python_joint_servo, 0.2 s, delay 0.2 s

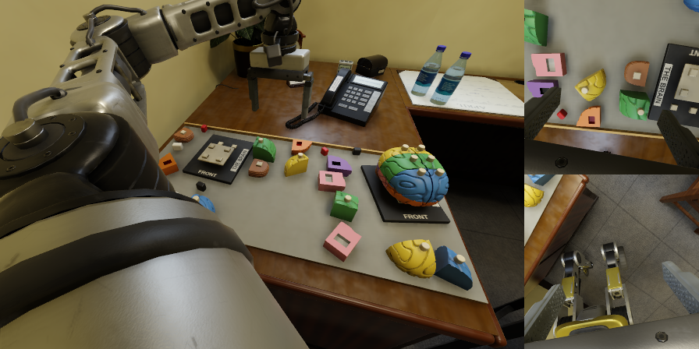R joints 136 48 -98 120 -50 98 -107, 299 -164 1103, 0 0 -100, 0 -100 0, 110. L joints 98 80 -85 98 -83 101 -129, 395 427 975, 0 -7 -100, -52 85 -6, 110. Torso joints 355. Base. Head 54 45. Camera 87 66 1231, 41 58 -71, 81 -58 0
right.servo_j([2.373, 0.841, -1.708, 2.098, -0.877, 1.706, -1.873])
right.gripper.move(0.110)
left.servo_j([1.711, 1.392, -1.486, 1.708, -1.450, 1.763, -2.256])
left.gripper.move(0.110)
torso.move(0.355)
base.move(0.000, 0.000, 0.000)
head.move(0.948, 0.784)

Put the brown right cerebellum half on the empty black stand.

left.servo_j([1.663, 1.513, -1.451, 1.759, -1.522, 1.774, -2.234])
